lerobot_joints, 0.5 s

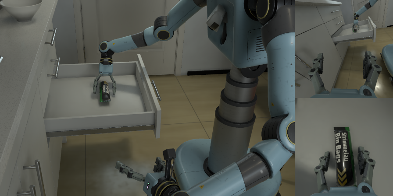R joints 37 25 37 -116 81 -121, 525 -359 20, 12 64 -76, 99 -6 11, 78. L joints 11 40 65 -57 84 -125, 460 356 179, 34 -92 -18, -90 -26 -33, 104. Torso joints 265. Camera 563 1048 800, -15 -85 -50, -99 16 3
{"right_j1.pos": 37.4, "right_j2.pos": 25.5, "right_j3.pos": 36.7, "right_j4.pos": -116.1, "right_j5.pos": 81.4, "right_j6.pos": -120.8, "right_grip.pos": 75, "left_j1.pos": 11.4, "left_j2.pos": 40.5, "left_j3.pos": 65.5, "left_j4.pos": -56.5, "left_j5.pos": 83.7, "left_j6.pos": -124.9, "left_grip.pos": 100, "t1.pos": 264.8}

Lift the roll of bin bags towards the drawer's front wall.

{"right_j1.pos": 37.4, "right_j2.pos": 25.4, "right_j3.pos": 36.6, "right_j4.pos": -116.2, "right_j5.pos": 81.2, "right_j6.pos": -121.0, "right_grip.pos": 31, "left_j1.pos": 11.5, "left_j2.pos": 40.5, "left_j3.pos": 65.4, "left_j4.pos": -56.6, "left_j5.pos": 83.7, "left_j6.pos": -124.9, "left_grip.pos": 100, "t1.pos": 264.8}
